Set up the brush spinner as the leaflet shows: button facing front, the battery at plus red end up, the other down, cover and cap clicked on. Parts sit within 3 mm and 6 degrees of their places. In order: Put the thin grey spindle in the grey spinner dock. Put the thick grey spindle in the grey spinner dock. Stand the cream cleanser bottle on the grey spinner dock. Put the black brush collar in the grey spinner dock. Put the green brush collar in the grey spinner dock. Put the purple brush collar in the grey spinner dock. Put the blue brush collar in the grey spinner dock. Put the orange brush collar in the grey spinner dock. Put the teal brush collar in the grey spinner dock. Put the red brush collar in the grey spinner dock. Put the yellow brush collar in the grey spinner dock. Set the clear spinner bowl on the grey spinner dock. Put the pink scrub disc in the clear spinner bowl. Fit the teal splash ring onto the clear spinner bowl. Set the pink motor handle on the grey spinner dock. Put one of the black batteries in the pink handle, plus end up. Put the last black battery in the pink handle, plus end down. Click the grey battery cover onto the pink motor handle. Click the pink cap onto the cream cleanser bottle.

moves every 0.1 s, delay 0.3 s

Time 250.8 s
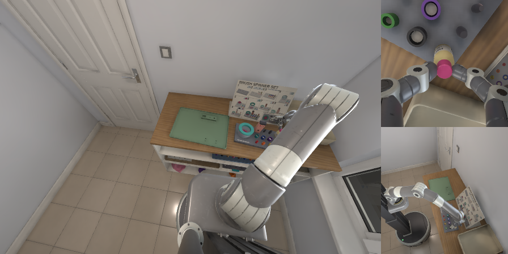C555 R667690376498600502477498597019t500478676i530595676m500520677r470603673e605569320

Rm500501500r500502499
Ri500511494m500501500r500508494
Rt500499500i500517490m500502500r500511493
Rt500499500i500516490m500502501r500516488
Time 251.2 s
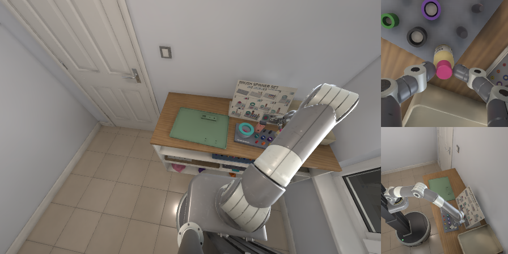C555 R667690376498600502477498597025t500475676i530596676m500522677r470603673e605569320

Rt500499500i500515490m500502501r500513490
Rt500499500i500512491r500509493
R500499499i500509493r500507495
R500494500i500506495
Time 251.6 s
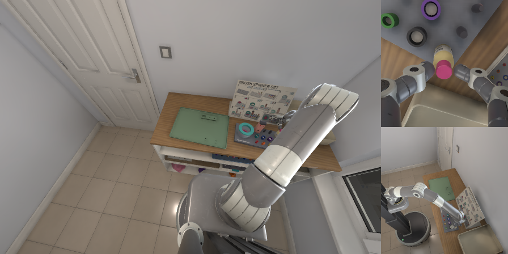C555 R667690376498600502477498597028t500473676i530612666m500524678r470611668e605569320

R500489500t500495500i500504497m500504500
R497483499t500487500m500513500r500506494
R493480497499499500500t500479500m500521500r500506494
R486478494t500480500m500520500
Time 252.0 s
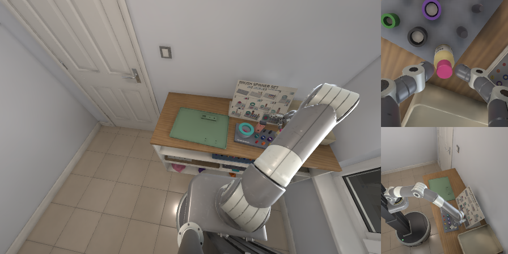C555 R667688376498600502477498597029t500473676i530623658m500525678r470618663e604568319

R479478491499499500500m500513500
R471475487500498500500t500493500
R465473485500497500500
R462473484499497500500
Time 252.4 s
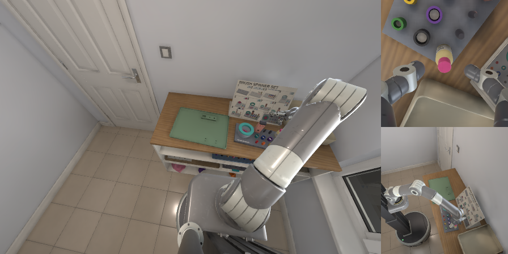C555 R663679374499600501476498597067t500454676i530625657m500545678r470624657e598558316

R461473484498497501500
R461474484499497501500
R460475483499497501500
R460475482499497500500
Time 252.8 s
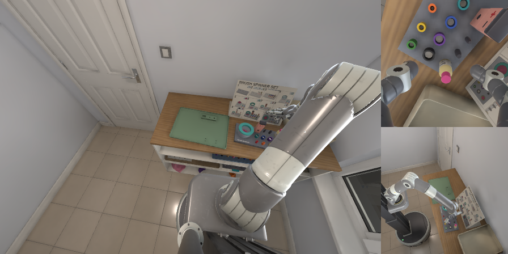C555 R648667367500600501471499596075t500450676i530625657m500548678r470624657e587543308

R460476483498497500500
R461478484498498501500
R463481485499498501500
R469486486499498501500
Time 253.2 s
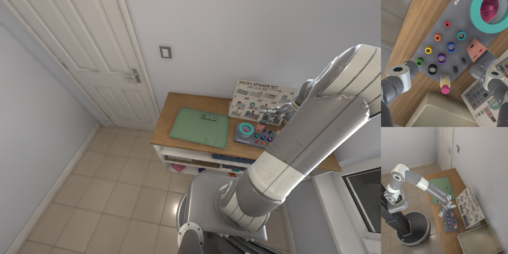C555 R630656359500600501467499594075t500450676i530625657m500548678r470624657e573531296

R475490489499498501500
R482496494
R489500496499499500500
R495502498
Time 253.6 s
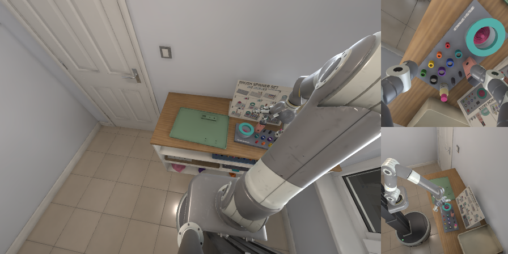C555 R615648353500600500464500593075t500450676i530625657m500548678r470624657e564525286

hold
R500500500
hold
hold
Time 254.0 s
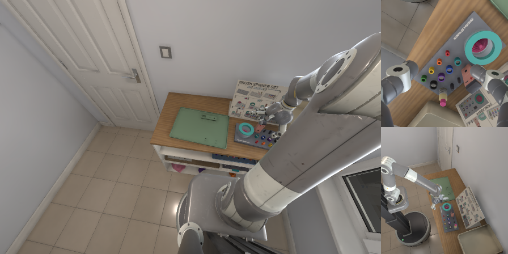C555 R611648351500600500463500593075t500450676i530625657m500548678r470624657e562524285

hold
hold
hold
hold
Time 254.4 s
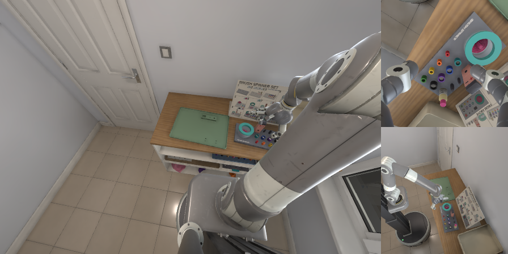C555 R610648351500600499463500593075t500450676i530625657m500548678r470624657e562524285

hold
hold
hold
hold
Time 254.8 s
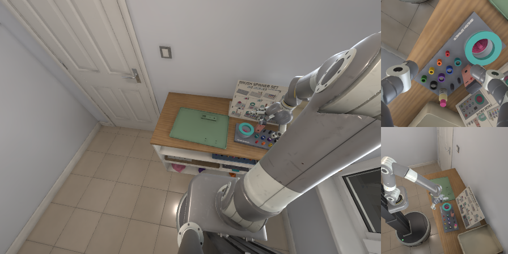C555 R611648351500600499463500593075t500450676i530625657m500548678r470624657e562524285

done
